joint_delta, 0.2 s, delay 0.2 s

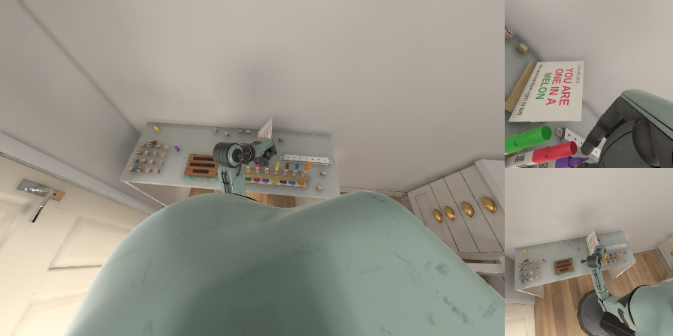R joints 24 0 138 -43 -104 4, 358 -288 153, -30 -31 -90, 51 -85 12, 3, tips 17 41 148, 22 72 150, 8 54 76, -13 51 69. Torso joints 664. Base. Head -33 62. Camera 84 -35 775, 39 -25 -88, -54 -84 0

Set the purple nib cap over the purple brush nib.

R403533548470451416509t502494501i498506500m500499510r500497510 B500500500
